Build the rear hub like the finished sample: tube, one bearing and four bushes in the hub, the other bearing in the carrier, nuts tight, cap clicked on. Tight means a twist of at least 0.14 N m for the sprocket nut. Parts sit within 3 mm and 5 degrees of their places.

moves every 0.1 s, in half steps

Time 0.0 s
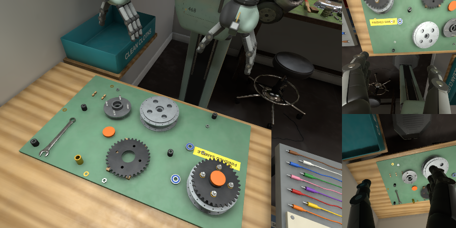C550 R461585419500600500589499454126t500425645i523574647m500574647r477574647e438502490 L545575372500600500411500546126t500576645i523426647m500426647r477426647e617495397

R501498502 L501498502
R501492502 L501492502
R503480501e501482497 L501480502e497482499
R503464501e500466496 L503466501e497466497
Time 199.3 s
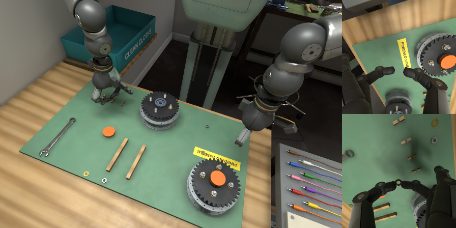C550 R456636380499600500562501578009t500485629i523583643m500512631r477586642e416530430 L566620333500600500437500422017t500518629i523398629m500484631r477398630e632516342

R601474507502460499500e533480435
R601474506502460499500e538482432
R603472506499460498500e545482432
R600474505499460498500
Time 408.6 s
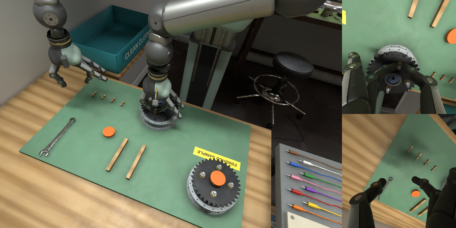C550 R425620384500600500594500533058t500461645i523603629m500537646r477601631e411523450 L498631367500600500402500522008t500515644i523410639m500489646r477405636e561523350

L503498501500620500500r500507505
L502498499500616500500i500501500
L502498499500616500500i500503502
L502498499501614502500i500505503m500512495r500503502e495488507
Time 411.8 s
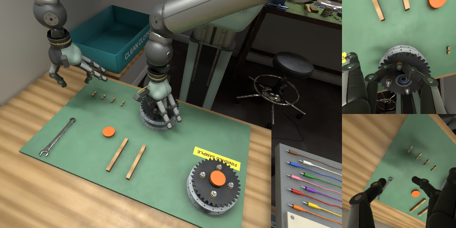C550 R425620384500600500594500533058t500461645i523603629m500537646r477601631e411523450 L498631367500600500436500577008t500515644i523408638m500489645r477406637e558517353

L502498499501614502500i500503502e491480513
L502498499501604502500t500494498m500508497
L503496501500570500500t500498499i500499499m500503499r500498499
L503492501500524500500t500500499i500498499m500499500r500497498
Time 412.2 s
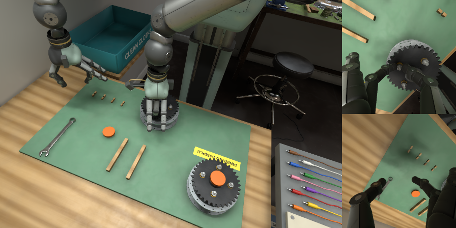C550 R425620384500600500594500533058t500461645i523603629m500537646r477601631e411523450 L498631367500600500493500600009t500516644i523410639m500489645r477408638e556512356

L505492502500460500500t500501500
L505494502500408500500t500501500m500499500
L505498502500384500500t500501500m500499500
L504498503500380500500t500502500m500499500
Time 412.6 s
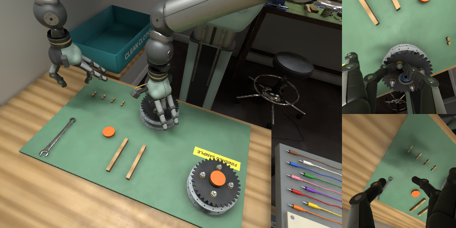C550 R425620384500600500594500533058t500461645i523603629m500537646r477601631e411523450 L498630367500600500434500575012t500517644i523408638m500487646r477407637e559516353

L502498504500382500500m500499500
L502500504500380500500i500499500m500499500r500499499
L503500501498384501500i500497497m500498500r500497497
L504502503500386500500t500500501i500490491m500498501r500490492
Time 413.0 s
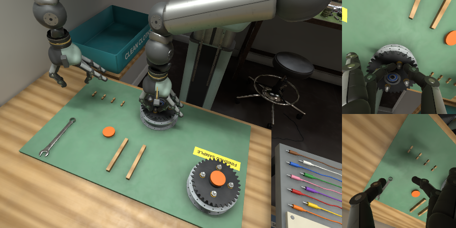C550 R425620384500600500594500533058t500461645i523603629m500537646r477601631e411523450 L498630367499600500400499496015t500518644i523408638m500485646r477408638e562525349

L502504504500388500500i500490492m500501500
L502504504499398498500t500497499i500492494m500507498r500493494
L501502502500434500500t500493498i500499499m500512496r500501501e495512503
L501500502500474500500t500498500i500497497m500498501r500497497
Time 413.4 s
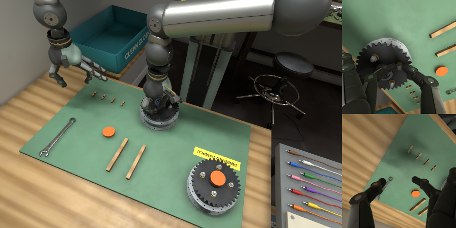C550 R425620384500600500594500533058t500461645i523603629m500537646r477601631e411523450 L498631367500600500421500439010t500516644i523401633m500488645r477403634e563531347

L502500504500538500500t500501500m500500501
L501500502500592500500t500498499i500500499m500506498r500497497e489470510
L503500501500614500500t500494498i500506505m500512495r500501501
L504498498501616502500t500493498m500513494r500505504
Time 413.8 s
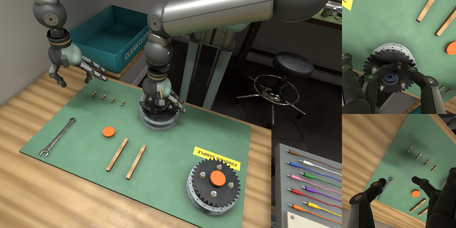C550 R425620384500600500594500533058t500461645i523603629m500537646r477601631e411523450 L498631368501600500400501500009t500515644i523402633m500488645r477403634e561525349

L502498499501620502500t500493498i500506505m500513495r500506504
L502498499500618500500i500507505r500506504
L502498499500616500500i500507504m500513495r500505504
L502498499500618500500i500507504r500507504
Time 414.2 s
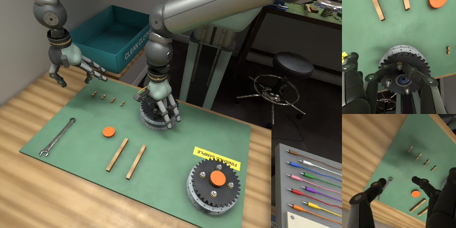C550 R425620384500600500594500533058t500461645i523603629m500537646r477601631e411523450 L498631367500600500437500577009t500515644i523411639m500489646r477410639e559518352

L502498499501616502500i500507504e488474517
L502498499501602502500t500495498m500509496r500502501e497496504
L503496501500568500500t500498499i500499500m500503499r500497498
L503494501500524500500t500500499i500496498m500499500r500495498
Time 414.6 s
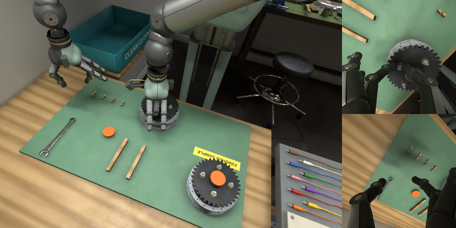C550 R425620384500600500594500533058t500461645i523603629m500537646r477601631e411523450 L498631367500600500493500600010t500516644i523414641m500489646r477413641e558515354

L504494503500462500500t500501500
L504494503500408500500t500501500m500499500
L505496502500386500500t500501500i500499499m500499500
L504498503498384501500t500502500m500498500
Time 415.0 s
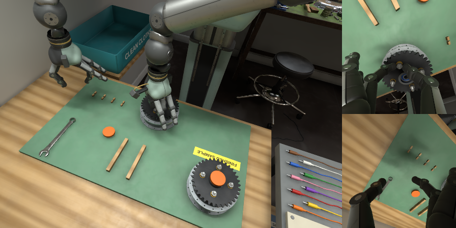C550 R425620384500600500594500533058t500461645i523603629m500537646r477601631e411523450 L498630367500600500434500575013t500517644i523411639m500487646r477410639e560519351

L504498503500380500500
L502498504500382500500t500501500
L502500504500382500500i500497498m500498500r500497498
L504502503500384500500t500500501i500486490r500487490
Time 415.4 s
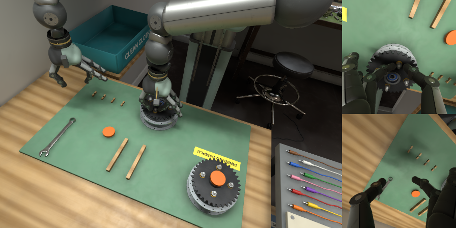C550 R425620384500600500594500533058t500461645i523603629m500537646r477601631e411523450 L498630367500600500400500496016t500518644i523409638m500485646r477408638e562527348

L504504503500388500500i500487491m500502499e499516498
L504504503499400498500t500497499i500495496m500508498r500494495e495502503
L501502502499432498500t500498501i500497497m500502501r500496496
L501502502500476500500t500499500i500498498m500499501
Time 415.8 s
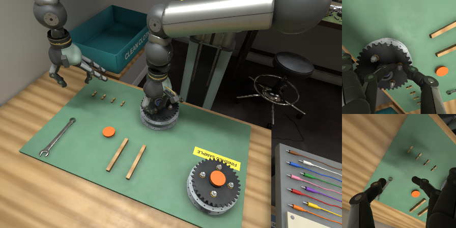C550 R425620384500600500594500533058t500461645i523603629m500537646r477601631e411523450 L498631367500600500421500439011t500517645i523399631m500488646r477401632e562530348

L501500502501538502500t500497499i500499500m500503499r500498498
L502500504501590502500t500493497i500506505m500509496r500501501
L501500502498616501500t500492497i500506505m500511495r500504503
L501500502500618500500t500492497i500508507m500512495r500506504
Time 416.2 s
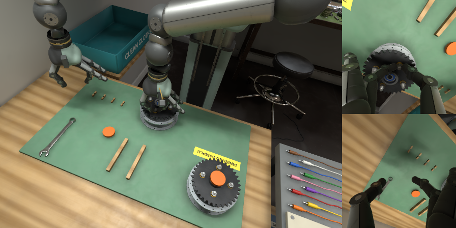C550 R425620384500600500594500533058t500461645i523603629m500537646r477601631e411523450 L498631367500600500400500500009t500515644i523406636m500488645r477404635e561526349

L502498499500620500500i500505503r500506505
L503498501500618500500i500504502r500507504
L502498499500620500500i500504503r500507504e484458521
L502498499500616500500i500507504r500507504
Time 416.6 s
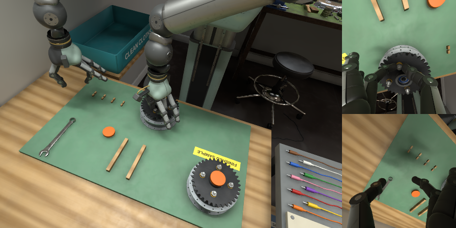C550 R425620384500600500594500533058t500461645i523603629m500537646r477601631e411523450 L498631367500600500437500577009t500515644i523411640m500488645r477413640e559518352

L502498499501612502500r500507504e489478514
L502498499501604502500t500495499i500501501m500509497r500505502e497494504
L502496499500566500500t500498499i500496498m500503499r500499499
L503494501500522500500t500500499i500495497m500499500r500495497
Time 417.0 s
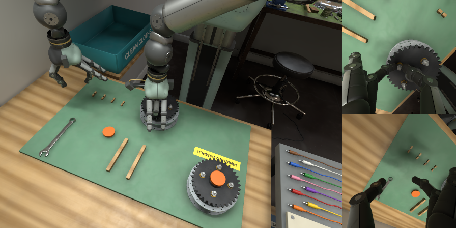C550 R425620384500600500594500533058t500461645i523603629m500537646r477601631e411523450 L498631367500600500493500600010t500516644i523412641m500488645r477417642e557514354

L505492502500462500500t500500499
L505492502500410500500t500501500i500497498m500499500
L505496502500386500500i500497498m500499500r500499500
L504500503500390500500
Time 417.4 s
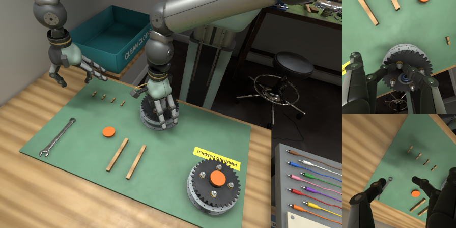C550 R425620384500600500594500533058t500461645i523603629m500537646r477601631e411523450 L498630367500600500434500575012t500516644i523412641m500487645r477413640e560518351

L501500502500430500500t500501500i500496497m500498500r500497499
Lm500498500
Li500496497r500499499
Lt500502501i500495497m500498501r500495496
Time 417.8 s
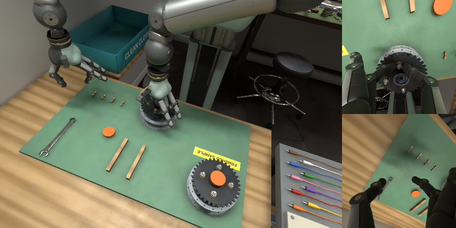C550 R425620384500600500594500533058t500461645i523603629m500537646r477601631e411523450 L498630367500600500420500560014t500517644i523412641m500485645r477411640e561521350

L505498502500492500500i500490492m500498501r500491493
L504498503500450500500t500502501i500491493m500498501r500490492
L504500503498406501500i500493494r500492494
L502500504498386501500i500493494m500499500r500495496
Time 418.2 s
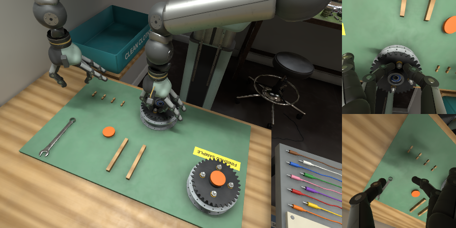C550 R425620384500600500594500533058t500461645i523603629m500537646r477601631e411523450 L498630367500600500402500518018t500518645i523403633m500483646r477399631e562525349

L504500503500384500500t500499500i500494495m500501500r500497497
L504502503500386500500t500497499i500497498m500505498r500500499e499518498
L503504501500400500500t500499500i500498498m500501500r500499499e496502502
L501502502500434500500t500499500
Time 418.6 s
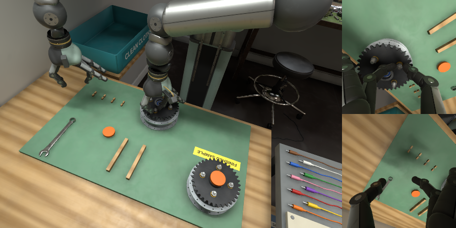C550 R425620384500600500594500533058t500461645i523603629m500537646r477601631e411523450 L498630367500600500417500444013t500517645i523398630m500486645r477398629e562529348

Lt500497499i500501501m500503499r500500501
L502502504500536500500t500494498i500501501m500508497r500505504
L500502504500590500500t500491497i500504503m500512496r500506505
L501498502500616500500i500507505m500511496r500509507
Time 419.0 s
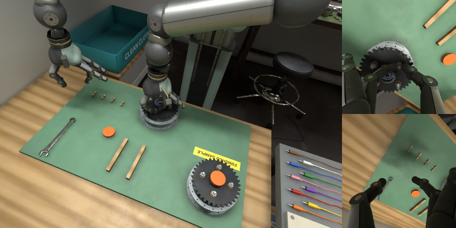C550 R425620384500600500594500533058t500461645i523603629m500537646r477601631e411523450 L498631367500600500403500478009t500515644i523403634m500488645r477405636e562527348

L503498501500620500500i500507505m500511496r500506504
L503498501500618500500i500507505m500512496r500503502
L503498501500618500500i500507504e486462518
L502498499501616502500i500507504r500498499
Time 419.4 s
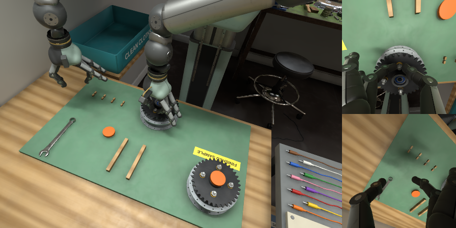C550 R425620384500600500594500533058t500461645i523603629m500537646r477601631e411523450 L498631367500600500421500561009t500515644i523412640m500488645r477413641e559519352

L502498499500618500500i500507504m500512495r500498499
L502498499500614500500t500492497i500507504e490484512
L502498499500604500500t500494498i500504502m500509496
L503496501500568500500t500498499i500499499m500503499r500501500
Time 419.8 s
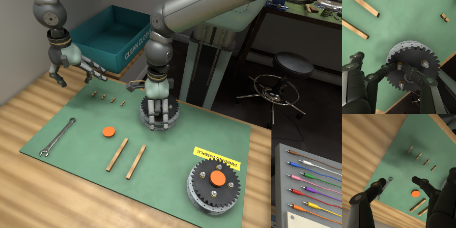C550 R425620384500600500594500533058t500461645i523603629m500537646r477601631e411523450 L498631367500600500488500599009t500515644i523419644m500489645r477412640e557514355

L503494501500524500500t500501500i500496497m500499500
L504494500500460500500
L505494502500408500500t500501500i500497499m500499500
L504496503501386502500t500501500m500499500
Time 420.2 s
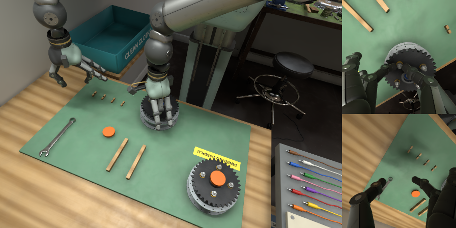C550 R425620384500600500594500533058t500461645i523603629m500537646r477601631e411523450 L498630367500600500451500587011t500516644i523414641m500487646r477417644e558515353

L504498503501382502500t500502500m500498500r500495497
L503498501500384500500t500501500
L502500504500384500500t500501500i500494496m500497500r500491494
L503500505500380500500t500501500i500489493r500488491
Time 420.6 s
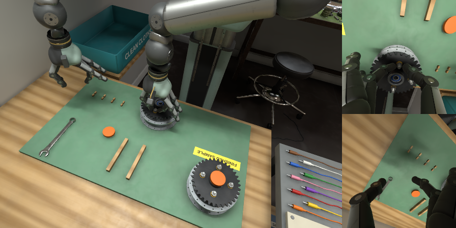C550 R425620384500600500594500533058t500461645i523603629m500537646r477601631e411523450 L498630367500600500402500518015t500517644i523411639m500485646r477413641e562524349

L502500504499384498500t500500501i500485489m500499501r500483487
L501502502499388498500t500498500i500490492m500503500r500486489
L501504502498402501500t500500501i500494495m500499501r500490491e495508503
L503504501498432501500t500497500m500502500
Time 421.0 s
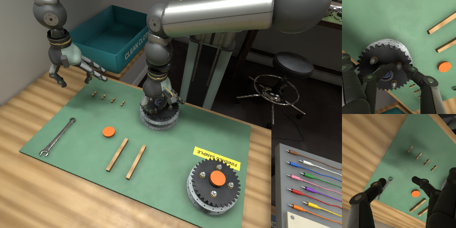C550 R425620384500600500594500533058t500461645i523603629m500537646r477601631e411523450 L498630367500600499417500444014t500517645i523398630m500486646r477399631e562530348

L504500503500474500500t500497499i500499499m500503499r500498498
L503502505500536500500t500494498i500503502m500508497r500503503
L502500504500590500500t500491496i500506505m500512495r500505504e491472509
L501500502500614500500t500492497i500506505r500506505
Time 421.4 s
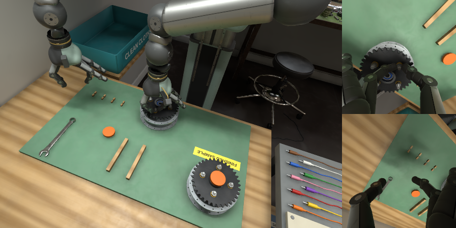C550 R425620384500600500594500533058t500461645i523603629m500537646r477601631e411523450 L498631367500600499403500477009t500515644i523401633m500488645r477402633e561527349

L503500501500618500500t500492497i500506505m500512496r500506505
L503498501500620500500i500506505r500506505
L503498501502620499500i500507505m500512495r500507505e485464519
L503498501502618499500i500507504r500507504
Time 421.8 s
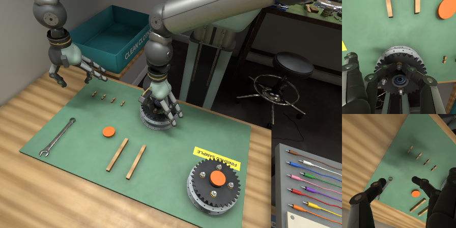C550 R425620384500600500594500533058t500461645i523603629m500537646r477601631e411523450 L498631367500600500422500562008t500514644i523409639m500488646r477409638e559519352

L502498499500616500500i500504503r500507504
L502498499500612500500i500505503r500507504e492484511
L503498501500604500500t500494498m500509497
L502496499501570502500t500498499i500501500m500503499r500499500
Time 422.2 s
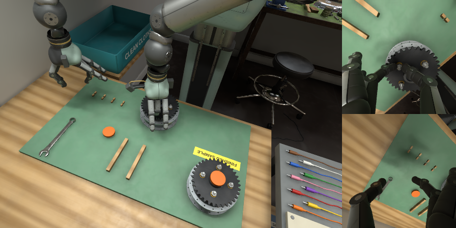C550 R425620384500600500594500533058t500461645i523603629m500537646r477601631e411523450 L498631367500600500488500599009t500515644i523415642m500488646r477416642e557514355

L504494498500524500500t500501500i500497498m500499500r500496498
L504494500500460500500
L504494503500410500500m500499500
L504496503500386500500t500501500m500498500r500499499
